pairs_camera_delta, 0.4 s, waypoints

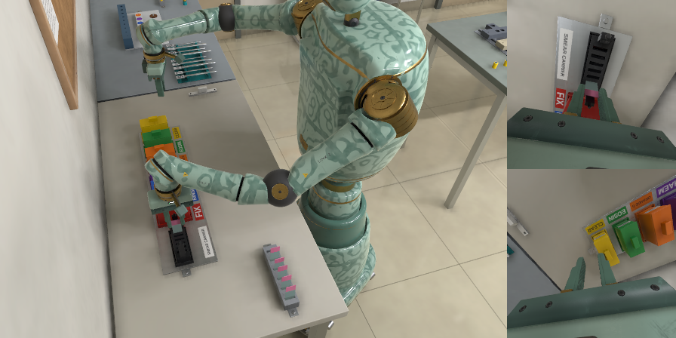R -317 -271 1476, 0 70 71, 4 71 -70, 24. L -218 146 1202, 1 71 70, -96 21 -20, 25. Base. Camera 1039, 0 -70 -71

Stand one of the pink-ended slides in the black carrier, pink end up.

R: position x=+0 y=+0 z=+0 | L: position x=+0 y=+0 z=+0 grip=+15 | base forward=+0 left=+0 turn_left=+0.0
